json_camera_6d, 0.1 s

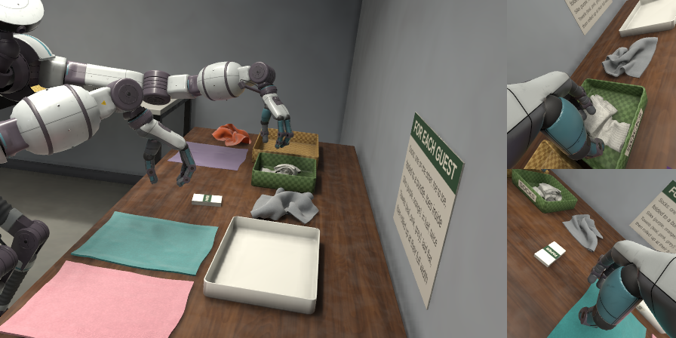R -234 23 1292, -9 94 33, 98 3 20, 49, tips 21 23 153, 30 93 154, 6 93 154. L 70 -103 1737, -12 94 31, -68 -30 66, 48, tips 22 -23 154, 30 -92 155, 6 -91 155. Base. Camera 1402, 9 -94 -33
{"right": {"position": [-0.234, 0.023, 1.292], "rotation": [-0.176, -0.337, 0.925, 0.980, 0.027, 0.197], "gripper": 0.049, "thumb": [0.021, 0.023, 0.153], "index": [0.030, 0.093, 0.154], "middle": [0.006, 0.093, 0.154]}, "left": {"position": [0.070, -0.103, 1.737], "rotation": [-0.722, 0.135, -0.679, -0.682, -0.305, 0.665], "gripper": 0.048, "thumb": [0.022, -0.023, 0.154], "index": [0.030, -0.092, 0.155], "middle": [0.006, -0.091, 0.155]}, "base": [0.000, 0.000, 0.000]}

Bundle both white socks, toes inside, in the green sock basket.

{"right": {"position": [-0.234, 0.023, 1.291], "rotation": [-0.176, -0.338, 0.925, 0.980, 0.026, 0.197], "gripper": 0.049, "thumb": [0.022, 0.023, 0.153], "index": [0.030, 0.093, 0.154], "middle": [0.006, 0.093, 0.155]}, "left": {"position": [0.069, -0.095, 1.735], "rotation": [-0.813, 0.079, -0.577, -0.567, -0.332, 0.754], "gripper": 0.040, "thumb": [0.021, -0.025, 0.154], "index": [0.030, -0.086, 0.155], "middle": [0.006, -0.086, 0.155]}, "base": [0.000, 0.000, 0.000]}
